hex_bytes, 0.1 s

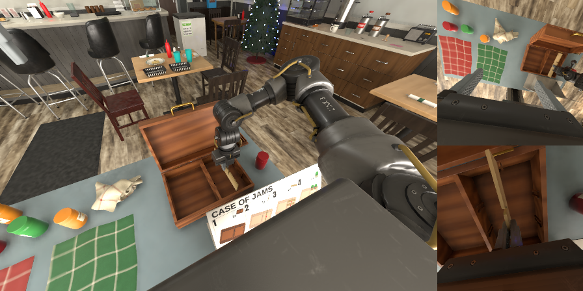R 29 569 369, 0 100 0, 90 0 44, 4. L -370 76 230, 0 100 0, 90 0 43, 110. Base. Head -26 49. Camera 672, 0 75 66, 100 0 0

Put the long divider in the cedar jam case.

8017FC823800800800FFF800800800800800800000800800800800800
